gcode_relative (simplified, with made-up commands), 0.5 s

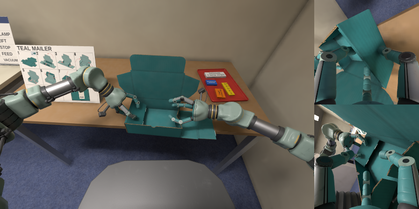R 484 -75 906, 31 93 -19, -6 -18 -98, 62, tips 0 -40 147, 33 20 147, -34 19 147. L 495 110 862, -7 -58 -81, 9 81 -58, 55, tips 0 37 147, 29 -16 146, -32 -16 147. Base. Head -1 47. Camera 101 0 1340, 68 -1 -73, -1 -100 0

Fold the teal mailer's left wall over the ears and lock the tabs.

T1 G91 G1 X0.0 Y0.0 Z0.0 A0.0 B0.0 C0.0 S75.8
T1 M100 (index) 1.3 0.0 -0.2
T1 M100 (middle) -0.4 1.2 0.0
T2 G91 G1 X-0.4 Y-6.1 Z-19.9 A18.4 B-2.0 C-0.3 S54.1
T2 M100 (thumb) 0.0 -1.1 -0.4
T2 M100 (index) 1.4 -1.9 1.1
T2 M100 (middle) 0.1 -1.3 0.0
